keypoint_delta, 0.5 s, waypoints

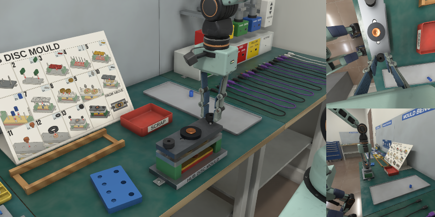R 130 430 801, 0 100 0, -77 0 64, 27. Base. Camera 561, 0 46 89, 100 0 0

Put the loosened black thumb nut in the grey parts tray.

R500499500501501519501501481 B500500500
